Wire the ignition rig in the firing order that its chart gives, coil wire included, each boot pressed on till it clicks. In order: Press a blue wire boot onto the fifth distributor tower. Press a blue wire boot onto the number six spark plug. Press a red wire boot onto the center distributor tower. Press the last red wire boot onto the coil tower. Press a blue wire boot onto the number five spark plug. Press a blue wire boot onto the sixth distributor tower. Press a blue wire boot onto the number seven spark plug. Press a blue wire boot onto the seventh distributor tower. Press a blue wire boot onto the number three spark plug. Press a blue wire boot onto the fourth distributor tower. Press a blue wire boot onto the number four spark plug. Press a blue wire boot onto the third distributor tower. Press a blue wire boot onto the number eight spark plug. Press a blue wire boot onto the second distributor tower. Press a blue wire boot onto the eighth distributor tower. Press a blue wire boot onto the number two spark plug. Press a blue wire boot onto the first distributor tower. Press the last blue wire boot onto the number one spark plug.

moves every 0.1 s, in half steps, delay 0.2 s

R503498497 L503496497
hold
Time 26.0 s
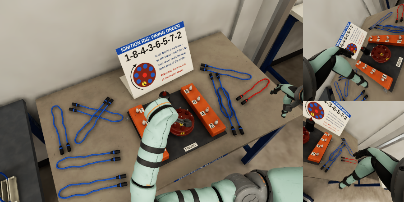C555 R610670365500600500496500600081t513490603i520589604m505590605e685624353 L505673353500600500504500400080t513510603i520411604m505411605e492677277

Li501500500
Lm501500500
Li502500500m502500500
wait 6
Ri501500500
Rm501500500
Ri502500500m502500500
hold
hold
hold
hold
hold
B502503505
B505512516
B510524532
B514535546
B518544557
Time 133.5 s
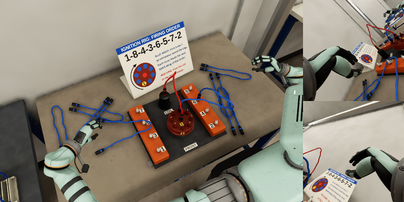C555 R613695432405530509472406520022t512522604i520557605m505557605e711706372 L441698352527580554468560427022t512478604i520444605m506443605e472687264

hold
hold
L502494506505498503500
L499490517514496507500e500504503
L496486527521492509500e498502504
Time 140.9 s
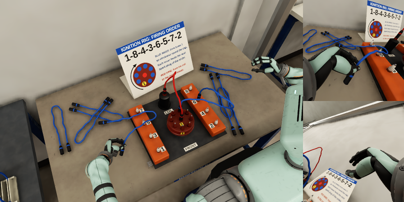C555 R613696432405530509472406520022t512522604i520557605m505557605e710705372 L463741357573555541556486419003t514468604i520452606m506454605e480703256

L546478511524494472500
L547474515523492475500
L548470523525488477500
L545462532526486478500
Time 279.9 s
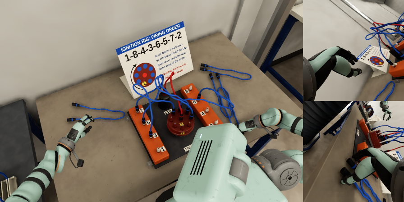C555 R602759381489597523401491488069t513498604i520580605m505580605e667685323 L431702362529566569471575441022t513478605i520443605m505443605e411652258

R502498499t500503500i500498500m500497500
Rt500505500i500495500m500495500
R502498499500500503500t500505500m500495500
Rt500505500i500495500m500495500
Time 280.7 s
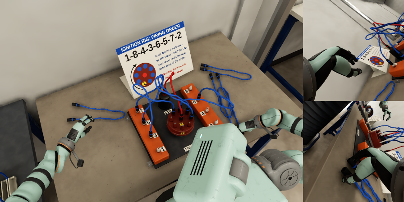C555 R602759381488597523401491488055t512504604i520572605m505571605e667685323 L431702362529566569471575441022t513478605i520443605m505443605e411652258

Rt501506500i500495500m500495500
Rt501506500i500495500m500495500
Rt501506500i500495500m500495500
Rt501506500i500495500m500495500
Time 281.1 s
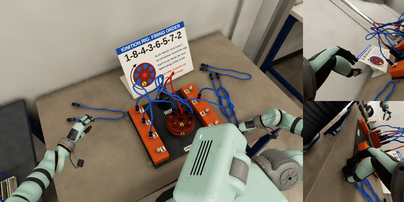C555 R602759381489597523401491488045t512508604i520566605m505566605e667685323 L431702362529566569471575441022t513478605i520443605m505443605e411652258

Ri500495500m500495500
Rt501505500i500495500m500495500
Rt501505500i500495500m500495500
Ri500495500m500495500
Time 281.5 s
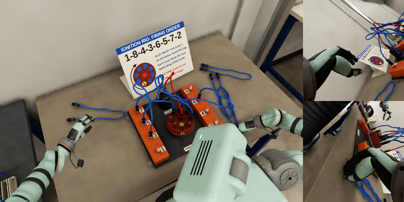C555 R602759381489597523401491488035t512513604i520560605m505560605e667685323 L431702362529566569471575441022t513478605i520443605m505443605e411652258

Rt501500500i500495500m500501500
Ri500495500
Rt501503500i500499499m500498499
Rt501508500i500498499m500495499
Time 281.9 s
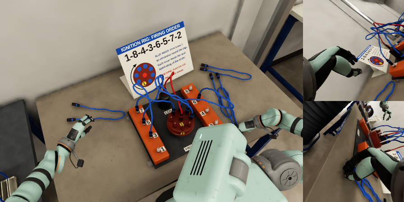C555 R602759381488597523401491488031t512514604i520555606m505559605e667685323 L431702362529566569471575441022t513478605i520443605m505443605e411652258

Rt501512498i499496498m500493498
Rt502512498i499495499m500495499
Rt502512498i499494499m500494499
hold
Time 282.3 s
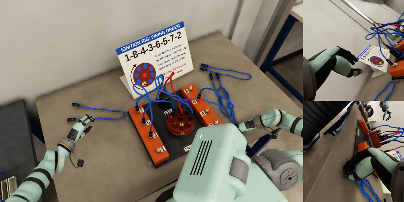C555 R602759381488597523401491488028t512515604i520555605m505557605e667685323 L431702362529566569471575441022t513478605i520443605m505443605e411652258

Rm500494498
hold
hold
hold
hold
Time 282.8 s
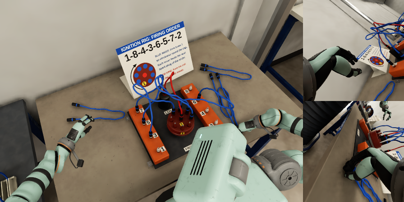C555 R602759381488597523401491488028t512515604i520555606m505556605e667685323 L431702362529566569471575441022t513478605i520443605m505443605e411652258

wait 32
Rm499494498
hold
Rt503512498
hold
hold
Rt502512498
hold
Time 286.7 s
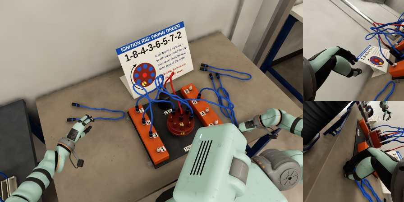C555 R602759381488597523401491488028t512515604i520555606m505556605e667685323 L431702362529566569471575441022t513478605i520443605m505443605e411652258

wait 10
R501486504
R502476514502500499500m500494498
R499474527t501512498
R498478535t500512498
R503486544
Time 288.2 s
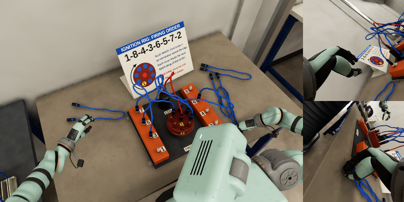C555 R602756383489597523401492488028t513515604i520555606m505556605e666683325 L431702362529566569471575441022t513478605i520443605m505443605e411652258

R511492553
R514494557t500512498
R516494557
R516494557
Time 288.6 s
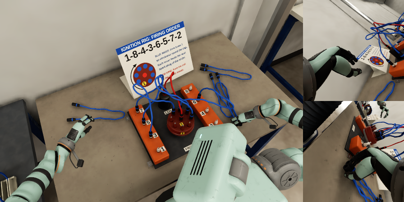C555 R603754394489597523401491488028t513515604i520555606m505556605e664685333 L431702362529566569471575441022t513478605i520443605m505443605e411652258

R514494557
R512494555
R514494551t500512498
R513496544i500495499
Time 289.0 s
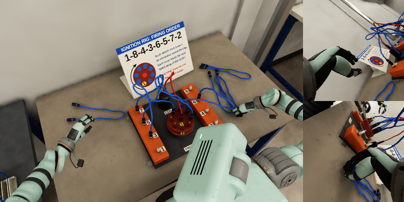C555 R607753409489597523401491488028t512515604i520555606m505556605e660688341 L431702362529566569471575441022t513478605i520443605m505443605e411652258

R512498537
R510500528
R508502519
R505502509
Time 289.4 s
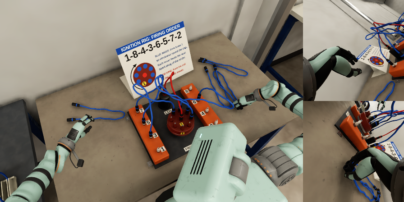C555 R609754417489597523401491488028t512515604i520555606m505556605e657691347 L431702362529566569471575441022t513478605i520443605m505443605e411652258

hold
R500496497500500500500
hold
hold
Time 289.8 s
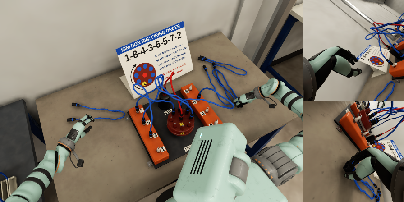C555 R610754419489597523401491488028t512515604i520555606m505556605e656692348 L431702362529566569471575441022t513478605i520443605m505443605e411652258

hold
hold
hold
Rt501512498
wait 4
Ri499495498
hold
Rt502512498
hold
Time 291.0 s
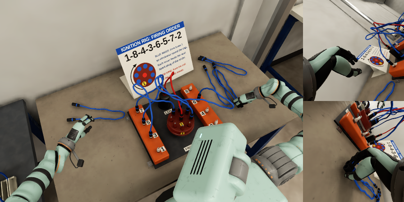C555 R610754419489597523401491488028t512515604i520555605m505556605e656691348 L431702362529566569471575441022t513478605i520443605m505443605e411652258

Ri499495499
Rt501512498
hold
hold
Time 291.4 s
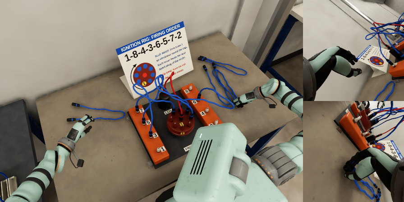C555 R610754419489597523401491488028t512515604i520555605m505556605e656691348 L431702362529566569471575441022t513478605i520443605m505443605e411652258

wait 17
Rm500494497
hold
hold
Rm500494498
hold
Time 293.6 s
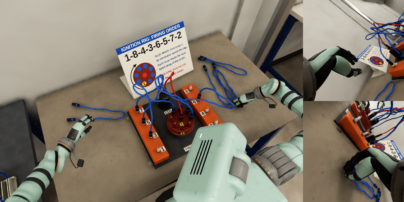C555 R610754419489597523401491488028t512515604i520555605m505556605e656691348 L431702362529566569471575441022t513478605i520443605m505443605e411652258

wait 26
Ri499496499
hold
hold
hold
R500498497
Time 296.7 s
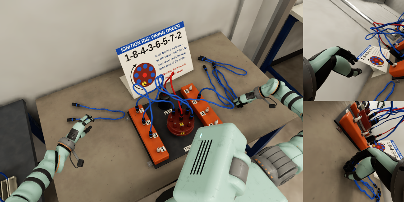C555 R610754419489597523401491488028t512515604i520555605m505556605e656691348 L431702362529566569471575441022t513478605i520443605m505443605e411652258

R500508497
R502516499
R500516500
R499514498t500509499i500496499m500495498
R500508497t500503500i500499500m500498500
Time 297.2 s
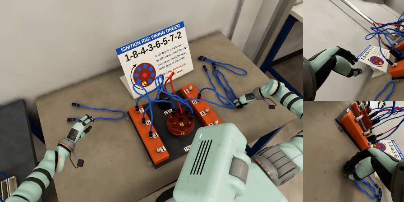C555 R610757419489597523401491488028t512515604i520555605m505556605e655694348 L431702362529566569471575441022t513478605i520443605m505443605e411652258

Rt500499500i500501500m500501500
Rt500499500i500502500m500502500
Rt500498500i500502500m500502500
Rt500498500i500503500m500503500
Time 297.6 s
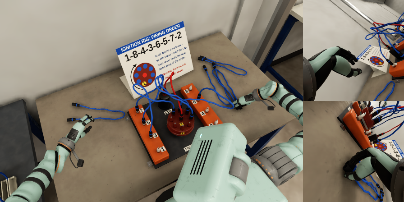C555 R610759419489597523401491488030t512514604i520556606m506557605e655695348 L431702362529566569471575441022t513478605i520443605m505443605e411652258

Rt500497500i500503500m500503500
Rt501497500
Rt501497500
Rt501497500
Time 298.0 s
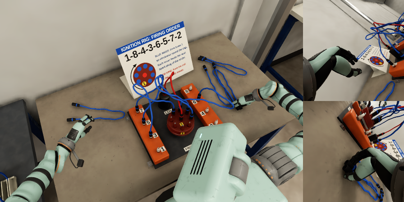C555 R610759419489597523401491488036t512512604i520559605m506560605e655695348 L431702362529566569471575441022t513478605i520443605m505443605e411652258

R500494497
R500482497
R502466499t500501500i500504500m500503500
R502448499t500504500e507478496
R499436498t500505500
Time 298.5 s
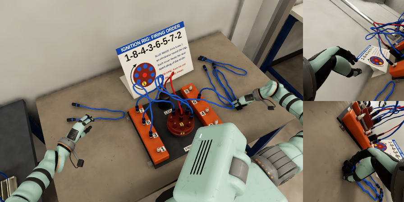C555 R610757419489597523401491488039t513509604i520560605m506561605e656692348 L431702362529566569471575441022t513478605i520443605m505443605e411652258

R500430497t500505500
R499432496t500503500
R499446496
R500462497
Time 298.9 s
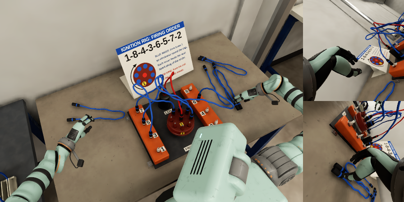C555 R610743419489597523401492488038t513513604i520564606m506564605e658684347 L431702362529566569471575441022t513478605i520443605m505443605e411652258

R500478500
hold
R500496497
hold
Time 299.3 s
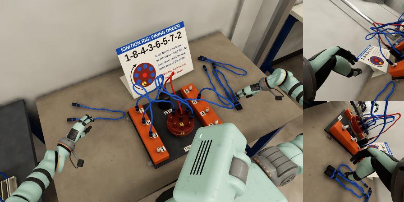C555 R610736419489597523401491488037t513514604i520564606m506564605e658681347 L431702362529566569471575441022t513478605i520443605m505443605e411652258

hold
hold
hold
R497498497 L497498497 B500499500
R496498495 L496498495 B500498500
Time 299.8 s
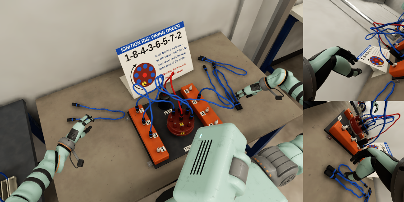C555 R610737419489597523401491488037t513514604i520564606m506564605e658681346 L431702362529566569471575441022t513478605i520443605m505443605e411652258

R495496494 L495496494 B500496500
R493496495 L494496492 B500495500
R492498494 L492496494 B500495500
R491498492 L489498493 B500494500
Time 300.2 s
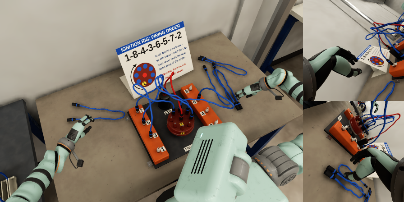C555 R610737419489597523401491488037t513514604i520564606m506564605e660680347 L431702362529566569471575441022t513478605i520443605m505443605e413652258

R488496492 L488498492 B500493500
R487496490 L487498490 B500493500
R485498489 L487496490 B500492500
R484498490 L484496490 B500490500
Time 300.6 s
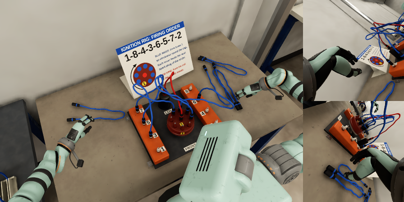C555 R610736419489597523401491488037t513514604i520564606m506564605e662680348 L431702362529566569471575441022t513478605i520443605m505443605e415652258

R484498490 L483496489 B500489499
R483498489 L483498489 B500489499
R480496488 L480498488 B500489500
R477496488 L478496487 B500488500
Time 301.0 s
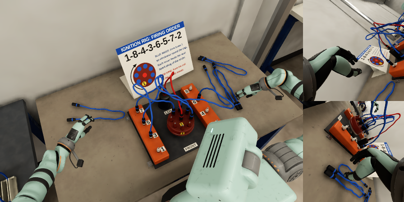C555 R610737419489597523401492488037t513514604i520564606m506564605e667680350 L431702362530566569471575441022t513478605i520443605m505443605e419652259

R476496487 L477498485 B500487500
R477496485 L477498485 B500486500
R477498485 L476496487 B499486500
R477498485 L476496487 B499486500
